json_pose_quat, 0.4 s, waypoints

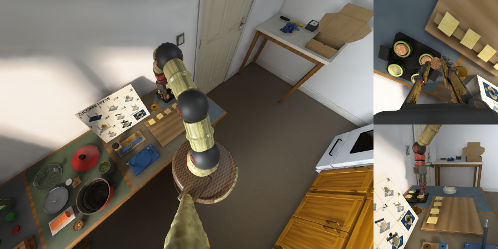R 644 -276 87, -1 1 -100, -43 90 1, 33. Base. Camera 21 141 986, 28 -33 -90, -75 -66 0
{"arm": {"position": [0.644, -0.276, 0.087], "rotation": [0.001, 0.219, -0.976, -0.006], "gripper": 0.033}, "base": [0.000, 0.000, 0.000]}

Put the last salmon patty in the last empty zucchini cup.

{"arm": {"position": [0.710, -0.357, 0.084], "rotation": [-0.001, 0.219, -0.976, -0.002], "gripper": 0.031}}
